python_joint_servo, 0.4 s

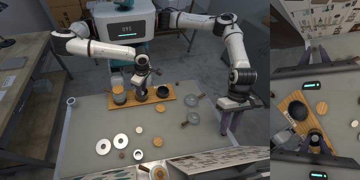R joints 107 5 -104 94 -74 77 33, 395 39 67, 0 0 -100, 78 -62 0, 38. L joints 102 50 -113 70 -88 54 23, 668 393 66, 46 0 -89, 1 -100 0, 37. Torso joints 227. Base. Camera 815 -30 648, -61 5 -79, 13 99 -4
right.servo_j([1.862, 0.093, -1.823, 1.642, -1.288, 1.340, 0.581])
right.gripper.move(0.038)
left.servo_j([1.784, 0.867, -1.973, 1.227, -1.535, 0.946, 0.396])
left.gripper.move(0.037)
torso.move(0.227)
base.move(0.000, 0.000, 0.000)

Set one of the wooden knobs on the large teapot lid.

right.servo_j([1.864, 0.096, -1.821, 1.647, -1.289, 1.339, 0.579])
right.gripper.move(0.039)
left.servo_j([1.778, 0.865, -1.974, 1.211, -1.545, 0.937, 0.403])
